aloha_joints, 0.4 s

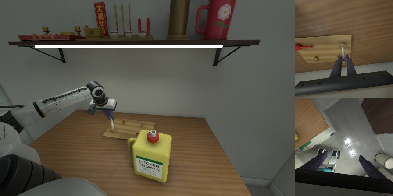R joints -23 135 49 100 -47 97 -140, 386 -269 1152, 0 0 -100, 0 -100 0, 128. L joints 112 106 -105 102 70 -77 -142, 369 657 921, 32 28 -90, -66 75 0, 17. Torso joints 328. Base. Head 47 25. Camera 133 67 1331, 62 66 -42, 73 -69 0
[1.948, 1.849, -1.839, 1.773, 1.219, -1.337, -2.474, 0.13, -0.397, 2.355, 0.854, 1.738, -0.813, 1.698, -2.436, 1.00, 0.328, 0.000, 0.000, 0.000, 0.816, 0.430]

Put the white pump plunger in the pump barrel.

[2.049, 1.812, -1.700, 1.765, 1.286, -1.556, -2.589, 0.00, -0.397, 2.353, 0.853, 1.742, -0.815, 1.695, -2.435, 1.00, 0.329, 0.000, 0.000, 0.000, 0.816, 0.429]
